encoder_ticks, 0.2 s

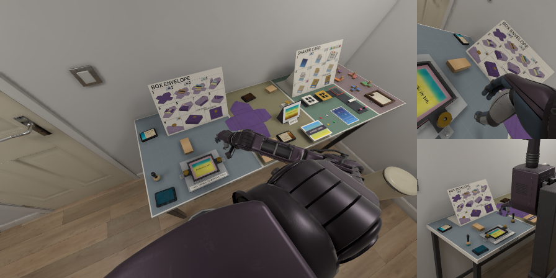R joints -13 56 -18 119 21 -44 37, 392 -261 110, 10 2 -99, 98 15 10, 33, tips 13 17 104, 20 62 105, 5 62 105, -8 34 56, -18 33 50. Torso joints 865. Base. Head -29 57. Camera 111 -37 712, 47 -26 -84, -48 -88 0
1904,2690,1842,3398,2287,1545,2466,33,13,17,104,20,62,105,5,62,105,-8,34,56,-18,33,50,865,0,0,2048,1724,2700

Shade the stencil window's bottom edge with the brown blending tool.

1826,2755,1911,3349,2324,1633,2493,33,13,17,104,20,62,106,5,62,105,-8,33,56,-18,33,49,865,0,0,2048,1724,2700
